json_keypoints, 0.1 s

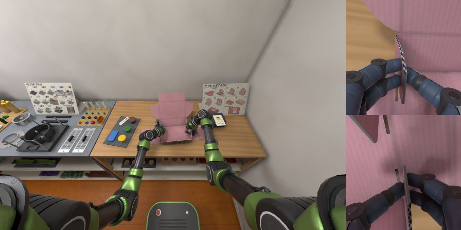R 621 -140 47, 5 -1 -100, 2 -100 1, 0, tips 0 -4 144, 12 10 146, -12 9 145. L 677 103 70, 81 2 -59, 3 -100 0, 0, tips 0 6 145, 12 -9 145, -12 -8 146. Base. Head 0 48. Camera 108 1 839, 67 0 -74, 0 -100 0
{"right": {"points": [615.1, -139.3, 166.5, 620.5, -129.9, 46.6, 620.9, -149.9, 46.7], "thumb": [0.0, -4.3, 143.7], "index": [11.5, 9.5, 146.2], "middle": [-11.5, 8.6, 144.5]}, "left": {"points": [580.7, 100.4, 140.6, 677.8, 93.0, 69.8, 677.2, 113.0, 69.9], "thumb": [0.0, 5.7, 144.8], "index": [11.5, -8.6, 144.5], "middle": [-11.5, -7.7, 145.5]}, "base": [0.0, 0.0, 0.000], "head": [0.001, 0.837]}

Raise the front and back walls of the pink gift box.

{"right": {"points": [615.8, -170.0, 158.6, 620.8, -160.0, 38.7, 621.1, -180.5, 38.7], "thumb": [0.0, 19.7, 128.7], "index": [11.5, -14.5, 133.2], "middle": [-11.5, -12.4, 134.5]}, "left": {"points": [581.8, 69.8, 130.9, 676.8, 61.4, 57.5, 676.5, 81.7, 57.5], "thumb": [0.0, -21.2, 127.4], "index": [11.5, 12.4, 134.5], "middle": [-11.5, 12.9, 134.8]}, "base": [0.1, 0.0, 0.000], "head": [0.003, 0.838]}
